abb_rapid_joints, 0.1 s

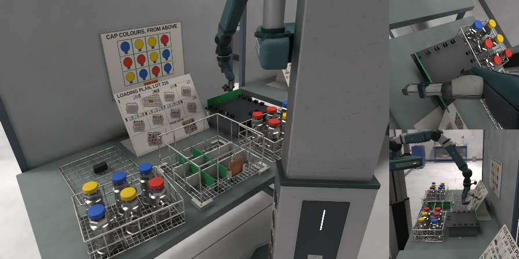R joints -35 73 75 33 154, 543 342 964, 28 52 -80, -39 -70 -60, 59, tips 91 -5 97, 23 68 98, 5 70 104. Torso joints 930. Base. Camera -835 268 1443, 87 14 -46, 13 -99 -6
MoveAbsJ [-35.1,72.8,74.8,32.8,153.9], vmax, fine, tool0;
g_MoveTo 59.4;
Set_thumb [91.1,-5.3,97.3];
Set_index [23.0,68.4,97.8];
Set_middle [4.7,69.9,103.7];
Set_torso [930.5];
Set_base [0.0,0.0,0.0];

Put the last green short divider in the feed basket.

MoveAbsJ [-32.9,78.0,63.5,38.4,157.1], vmax, fine, tool0;
g_MoveTo 62.3;
Set_thumb [85.5,-8.6,101.0];
Set_index [23.0,68.3,97.8];
Set_middle [4.7,69.9,103.8];
Set_base [0.1,0.0,0.0];
